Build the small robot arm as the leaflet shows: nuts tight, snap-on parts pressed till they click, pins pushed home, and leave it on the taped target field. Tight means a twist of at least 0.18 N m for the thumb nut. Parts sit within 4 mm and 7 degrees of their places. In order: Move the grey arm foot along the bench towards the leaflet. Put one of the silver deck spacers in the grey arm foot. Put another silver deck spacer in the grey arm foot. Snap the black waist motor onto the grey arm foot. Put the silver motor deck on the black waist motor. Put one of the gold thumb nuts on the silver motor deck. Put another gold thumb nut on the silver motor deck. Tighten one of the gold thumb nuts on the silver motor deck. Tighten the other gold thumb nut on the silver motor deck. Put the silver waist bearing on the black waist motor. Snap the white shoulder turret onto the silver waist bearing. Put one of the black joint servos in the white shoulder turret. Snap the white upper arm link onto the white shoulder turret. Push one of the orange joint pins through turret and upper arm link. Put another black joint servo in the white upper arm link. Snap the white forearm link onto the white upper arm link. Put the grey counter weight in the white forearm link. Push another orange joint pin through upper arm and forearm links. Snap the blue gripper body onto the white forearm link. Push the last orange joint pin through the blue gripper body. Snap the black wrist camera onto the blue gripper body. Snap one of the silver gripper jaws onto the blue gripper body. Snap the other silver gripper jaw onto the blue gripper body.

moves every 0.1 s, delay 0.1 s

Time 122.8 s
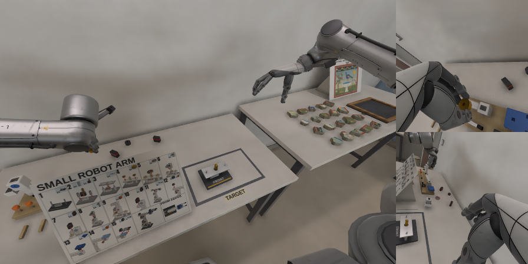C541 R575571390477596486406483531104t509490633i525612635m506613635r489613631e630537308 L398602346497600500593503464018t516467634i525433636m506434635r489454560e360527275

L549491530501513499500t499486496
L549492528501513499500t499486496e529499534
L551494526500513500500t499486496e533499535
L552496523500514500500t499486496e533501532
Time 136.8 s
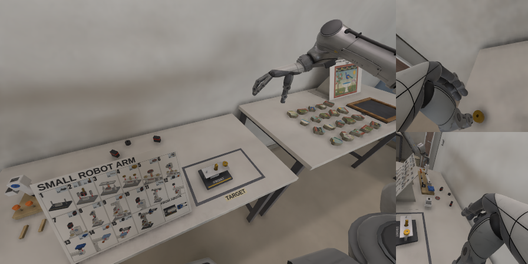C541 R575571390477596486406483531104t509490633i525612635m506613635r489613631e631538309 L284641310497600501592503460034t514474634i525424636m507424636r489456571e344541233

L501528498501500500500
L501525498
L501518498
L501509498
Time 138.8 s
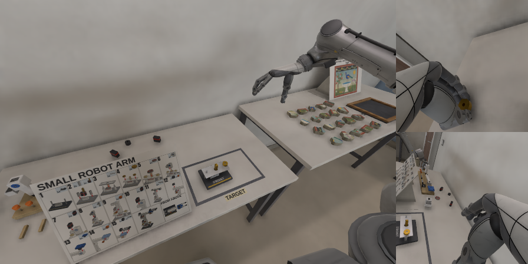C541 R575571390477596486406483531104t509490633i525612635m506613635r489613631e630538309 L285655309497600502592503460017t516468634i526435636m507433635r489456568e344550237

Lt501485496r500500497
Lt501485495r500499497
Lt501485496r500499497
Lt501485496r500499497
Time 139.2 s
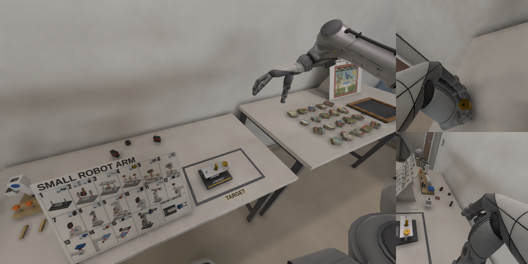C541 R575571390477596486406483531104t509490633i525612635m506613635r489613631e630538309 L285655309497600502592503460017t516468634i526435636m506434635r489456564e344550237

L500499499t501485496r500499498
L500495499t501485496
L500489499t501485496r500498499
L501483499t501485496
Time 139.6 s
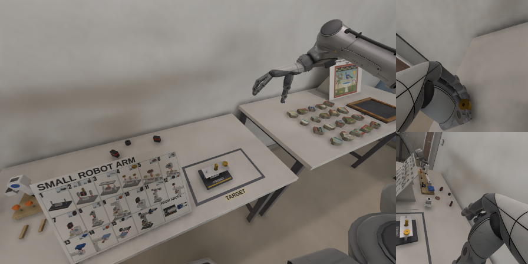C541 R575571390477596486406483531104t509490633i525612635m506613635r489613631e631538309 L285654309497600501592503460017t516468634i526434636m506434635r489455561e344549237

L502480499t501485496
L501479500t501485496
L501483500t501485496
L500489499t501485496
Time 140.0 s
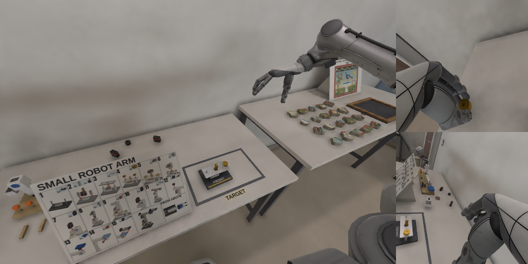C541 R575571390477596486406483531104t509490633i525612635m506613635r489613631e631538309 L285647309497600502592503460017t516468634i526434636m506434635r489453560e344545234

Lt500485496
Lt500485496
Lt500485496
L501497500t500485496
L501490500t500485496
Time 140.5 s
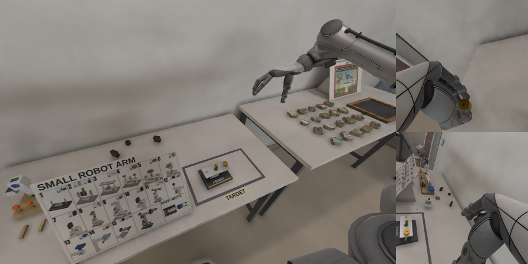C541 R575571390477596486406483531104t509490633i525612635m506613635r489613631e631538309 L285645309497600502592503460017t516468634i526434636m506434635r489453560e344543233

L501481499t500485496
L500474499t500485496
L501472499t500485496
L501475499t500485496e502486497
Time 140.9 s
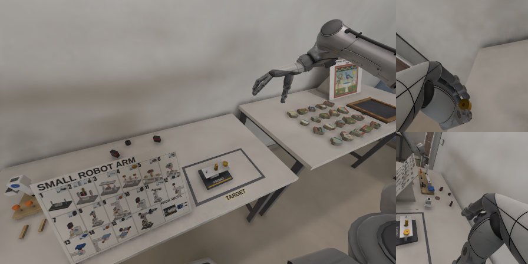C541 R575571390477596486406483531104t509490633i525612635m506613635r489613631e631538309 L285639309497600502592503460017t516468634i526435635m506434635r489453560e345540231

L501481499t500485496
L500489500t500485496
Lt500485496
Lt500485496
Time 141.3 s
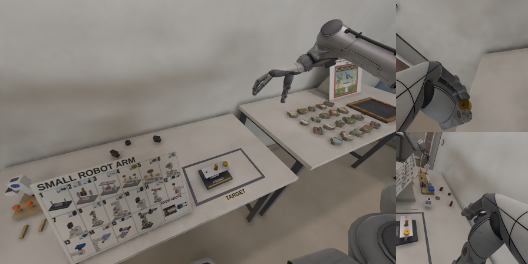C541 R575571390477596486406483531104t509490633i525612635m506613635r489613631e630538309 L285631309497600502592503460017t516468634i526435635m506434635r489453560e345535229

Lt500485496
Lt500485496
L501498499t499485496
Lt499485496
L501498499t499485495m501506498
Lt499485495
Lt499485495
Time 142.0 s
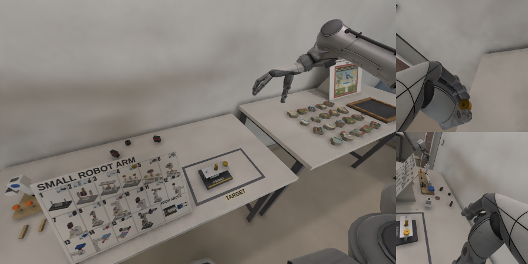C541 R575571390477596486406483531104t509490633i525612635m506613635r489613631e631538309 L285631309497600502592503460017t516468634i526435635m506434635r489453560e345535229

Lt499485496
Lt499485496
Lt499485496 B499498501
Lt499485496 B496492502
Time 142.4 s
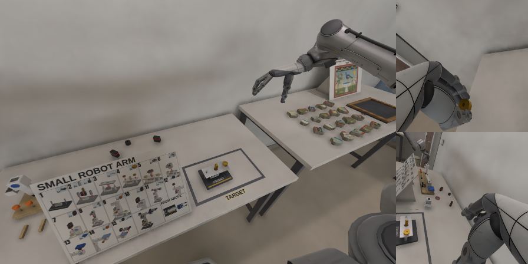C541 R575571390477596486406483531104t509490633i525612635m506613635r489613631e631538309 L285631309497600502592503460017t516468634i526434635m507434636r489453560e345535229

Lt499485496 B491483505
L503496498t499485496 B486474508
Lt499485496 B481465510
Lt499485496 B477457512
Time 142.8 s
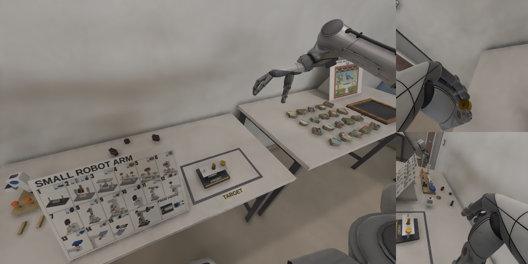C541 R576571390478596485406483531104t509490633i525612635m506613635r489613631e632537308 L286632309497600501592503460017t516468634i526434635m507434636r489453560e347535228

Lt499485496 B473450515
Lt499485496 B471445517
Lt499485496 B469441518
Lt499485496 B467438518
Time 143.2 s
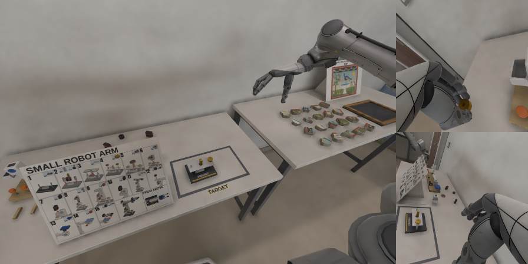C541 R576571390477596486406483531104t509490633i525612635m506613635r489613631e631538309 L285631309497600502592503460017t516468634i526434635m507434636r489453560e346535229

Lt499485496 B466436519
Lt499485496 B466436519
Lt499485496 B467438519
Lt499485495 B468441517
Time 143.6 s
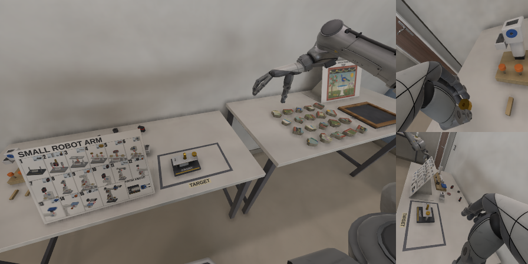C541 R575571390477596486406483531104t509490633i525612635m506613635r489613631e631538309 L285631309497600502592503460017t516468634i526434635m507434636r489453560e345535229

Lt499485495 B470444516
Lt499485496 B474450515
Lt499485496 B477456513
Lt499485496 B481465511
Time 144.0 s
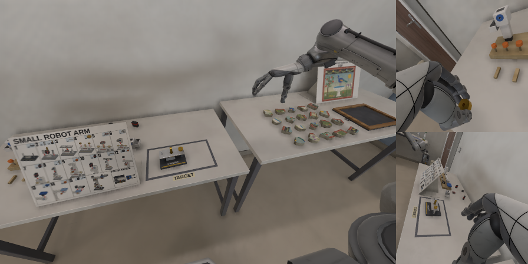C541 R575571390477596486406482531104t509490633i525612635m506613635r489613631e630538309 L285631309497600502592504460017t516468634i526434635m507434636r489453560e345535230

Lt499485496 B485473508
Lt499485496 B490482505
Lt499485496 B495491502
Lt499485496
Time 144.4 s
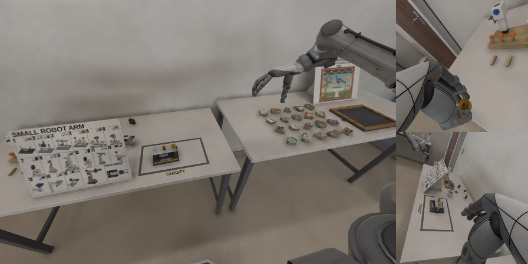C541 R575571390477596486406482531104t509490633i525612635m506613635r489613631e630538309 L284631309497600502592504460017t516468634i526435635m507434636r489453560e344535230

Lt499485496
Lt499485496
Lt499485496
Lt499485496
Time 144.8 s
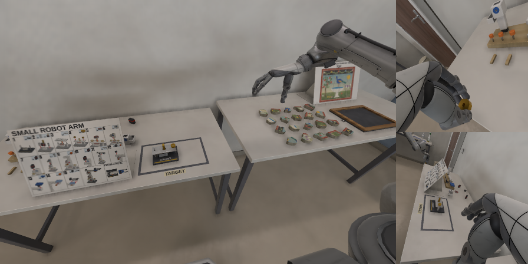C541 R575571390478596485406483531104t509490633i525612635m506613635r489613631e631538309 L285631309497600501592503460017t516468634i526434635m507434636r489453560e346535229

Lt499485496
Lt499485496
Lt499485496
Lt499485495
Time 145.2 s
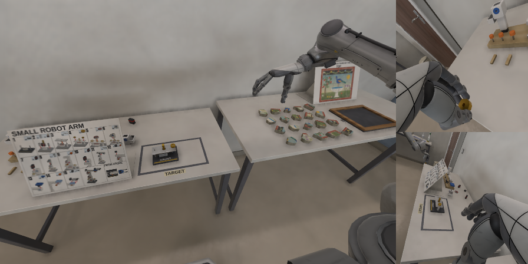C541 R575571390477596486406483531104t509490633i525612635m506613635r489613631e631538309 L285631309497600502592503460017t516468634i526434635m507434636r489453560e345535229

Lt499485495
R497501498 L503495502t499485496
R487506497500501500500 L509487509500502500500t499485496
R474512497499503499500 L517478517500503500500t499485496
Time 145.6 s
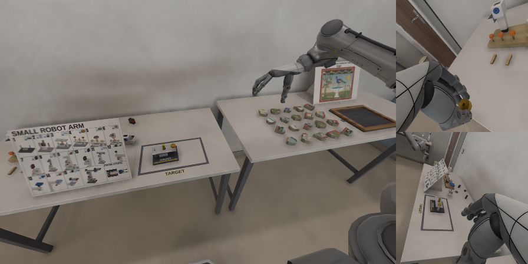C541 R575571390477596486406483531104t509490633i525612635m506613635r489613631e631538309 L285631309497600502592503460017t516468634i526434635m507434636r489453560e345535229

R463517496498504499500 L524470523500504500500t499485496
R456521495498504498500 L528465527500505500500t499485496
R451523494498505498500 L530462531500506500500t499485496
R448524494498506498500e490507513 L532461532500506500500t499485496
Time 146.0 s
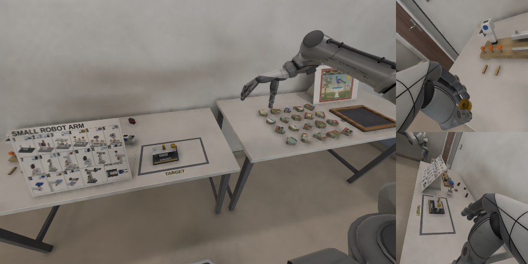C541 R561578389479596484408486536104t509490633i525612635m506613635r489613631e630540311 L293620318497600502589504455017t516468634i526435635m507434636r489453560e346532229

R447524494499506499500e487504516 L534462531500507500500t499485496
R447524494499506499500 L535462531500507499500t499485496
R449524494498506499500 L536464531500507499500t499485496
R452522494498505499500 L537464531500507500500t499485496
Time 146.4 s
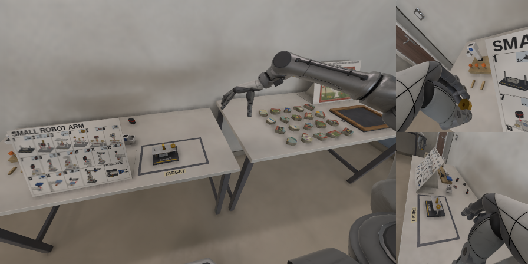C541 R539588387481597483410490543104t509490633i525612635m506613635r489613631e625542316 L307605331497600502585504447017t516468634i526435635m507434636r489453560e347528231

R458519495499504499500 L538465530500507500500t499485496e504491520
R465516496500503500500 L540465529500507500500t499485496e505489522
R473512496500503500500 L542466529500507500500t499485496
R482508497500502500500 L543468528500507500500t500485495
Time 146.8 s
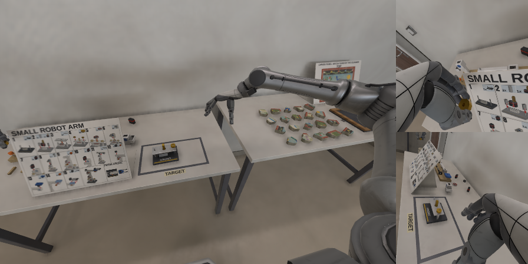C541 R522596385481596481413493549104t509490633i525612635m506613635r489613631e618546323 L322591344497600503579504439017t516468634i526435635m507434636r489453560e348524237

L544471528500508499500t500485495
R498500499 L546472527500508499500t500485496
L548475525500508500500t499485496
L550477524500507500500t499485496e510491528
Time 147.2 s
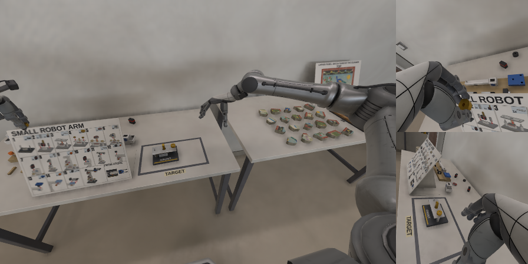C541 R517598385481596481414493550104t509490633i525612635m506613635r489613631e616547325 L340579356498600503572503431017t516468634i526434635m507434636r489453560e351521246

L552480522500507500500t500485496e511491529
L554484520500507500500t500485496e512491529
L556489518500508500500t500485496e512493528
L557493515500508499500t500485496e513495529
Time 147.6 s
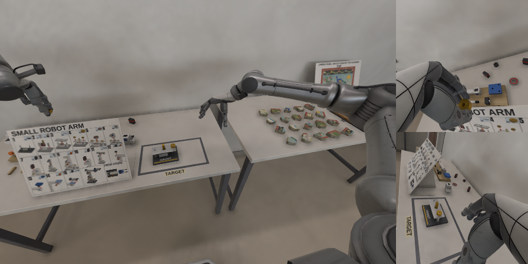C541 R517598384481596481414493550104t509490633i525612635m506613635r489613631e616547325 L361571365498600503565504424017t516468634i526434635m507434636r489453560e354518256

L558497512500508499500t500485496e513497528
L558500510500507500500t500485496e514498528
L558503509500508500500t500485496e515498529
R501499499 L558505509500508500500t500485496e516500530
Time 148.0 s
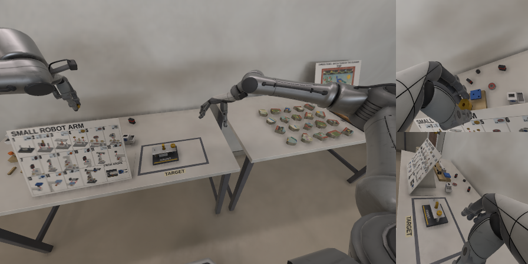C541 R517598384481596481414493550104t509490633i525612635m506613635r489613631e616547325 L384570371499600503556503417017t516468634i526434635m507434636r489453560e359516266

L558508509500507499500t500485496e518501531
L557512509500507499500t500485496e520504533
L555516508500507499500t500485496e520507533
L551523507500508500500t500485496e519511532
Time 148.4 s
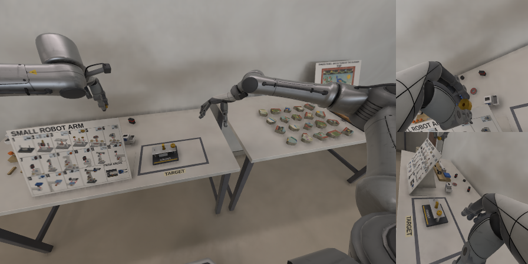C541 R517598384481596481414493550104t509490633i525612635m506613635r489613631e615547325 L408573375499600503547503412017t516468634i526434635m507434636r489453560e366515278

L542534506501507500500t500485496e516517528
L531545504501507499500t500485496e511523523
L520552501500507499500t500485496
L516555500500507499500t500485496
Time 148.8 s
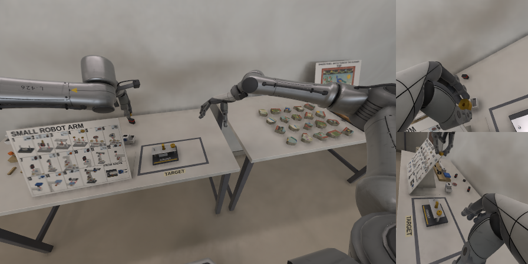C541 R517599384481596481414493550104t509490633i525612635m506613635r489613631e615547325 L426587378499600503538503408017t516468634i526434635m507434636r489453560e372521289

L518556499501506499500t500485496
L522553499501506499500t500485496e510535518
L524550499501506500500t500485496
L522546499500505500500t500485496
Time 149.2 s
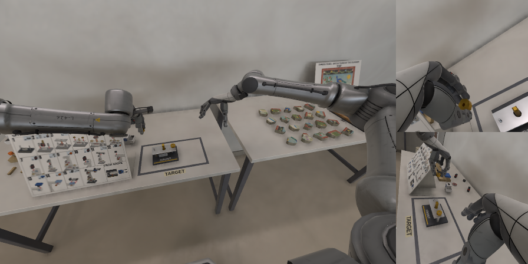C541 R517598384481596481414493550104t509490633i525612635m506613635r489613631e616547325 L434609379500600503529503404017t516468634i526434635m507434636r489453560e375535296

L515540499500504500500t500485495m499507497
L507534499501503499500t500485495
L501525498t500485496e502518503
L499517498t500485496
